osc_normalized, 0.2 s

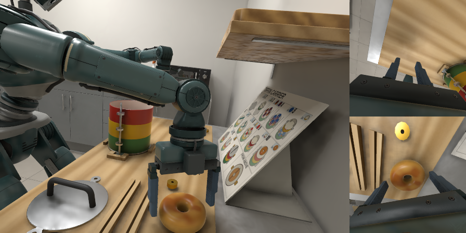R 637 -276 868, 8 -13 -99, 87 50 1, 110. L 435 302 963, 0 1 -100, 17 -99 0, 41. Base. Camera 650 -600 1127, -14 96 -26, 98 18 11

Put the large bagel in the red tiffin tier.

[0.002, 0.001, -0.066, 0.000, 0.000, 0.000, -1.00, 0.000, 0.000, 0.000, 0.000, 0.000, 0.000, 0.25, 0.000, 0.000, 0.000]
